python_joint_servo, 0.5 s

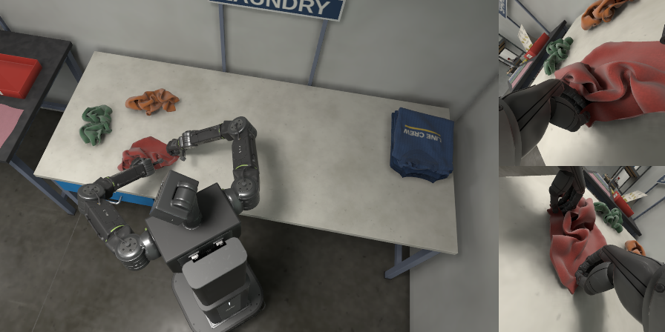R joints 78 32 -117 81 60 -21 33, 568 -102 813, 0 0 -100, 76 65 0, 0, tips 14 42 99, 17 47 103, 3 49 103, -11 48 102, -24 50 92. L joints 77 18 -115 83 37 -64 106, 568 64 818, 1 0 -100, -97 -24 -1, 4, tips 14 -34 102, 18 -50 104, 4 -53 104, -10 -53 103, -23 -53 92. Torso joints 765. Base. Camera -373 64 2467, 38 -24 -89, -50 -86 2
right.servo_j([1.367, 0.555, -2.046, 1.418, 1.054, -0.364, 0.574])
right.gripper.move(0.000)
right.move_thumb(0.014, 0.042, 0.099)
right.move_index(0.017, 0.047, 0.103)
right.move_middle(0.003, 0.049, 0.103)
right.move_ring(-0.011, 0.048, 0.102)
right.move_little(-0.024, 0.050, 0.092)
left.servo_j([1.341, 0.310, -2.013, 1.449, 0.638, -1.111, 1.852])
left.gripper.move(0.004)
left.move_thumb(0.014, -0.034, 0.102)
left.move_index(0.018, -0.050, 0.104)
left.move_middle(0.004, -0.053, 0.104)
left.move_ring(-0.010, -0.053, 0.103)
left.move_little(-0.023, -0.053, 0.092)
torso.move(0.765)
base.move(0.000, 0.000, 0.000)

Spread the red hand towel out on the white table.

right.servo_j([1.370, 0.539, -2.054, 1.396, 1.084, -0.358, 0.554])
right.move_thumb(0.014, 0.049, 0.096)
right.move_index(0.017, 0.039, 0.101)
right.move_middle(0.004, 0.045, 0.102)
right.move_ring(-0.011, 0.045, 0.102)
right.move_little(-0.023, 0.046, 0.092)
left.servo_j([1.330, 0.304, -2.011, 1.417, 0.651, -1.087, 1.835])
left.gripper.move(0.000)
left.move_thumb(0.015, -0.048, 0.096)
left.move_index(0.017, -0.042, 0.102)
left.move_middle(0.004, -0.046, 0.103)
left.move_ring(-0.010, -0.047, 0.102)
left.move_little(-0.023, -0.049, 0.092)
